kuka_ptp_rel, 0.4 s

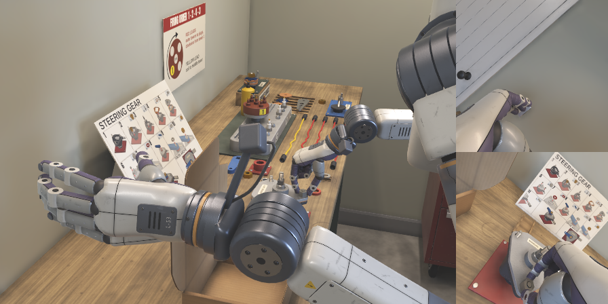R joints -13 42 -16 118 21 -50 22, 427 -259 107, 7 2 -100, 97 23 7, 5, tips 14 32 124, 16 60 125, 6 45 63, -10 43 56, -22 42 51. L joints -33 18 49 135 54 -24 75, 400 467 458, 91 -40 3, -40 -91 -9, 96, tips 15 12 123, 21 -106 124, 4 -106 125, -13 -107 122, -28 -104 102. Torso joints 927. Base. Camera -19 886 725, 46 -79 -39, -86 -51 2

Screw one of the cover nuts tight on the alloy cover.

R: PTP_REL {A1 0.03, A2 -0.06, A3 -0.05, A4 0.07, A5 -0.12, A6 -0.11, A7 0.05}
R: GRIP(0.0)
R: SET_thumb({thumb_x 1.3, thumb_y 0.4, thumb_z -0.1})
L: PTP_REL {A1 -0.10, A2 0.09, A3 0.04, A4 -0.12, A5 0.16, A6 0.13, A7 -0.04}
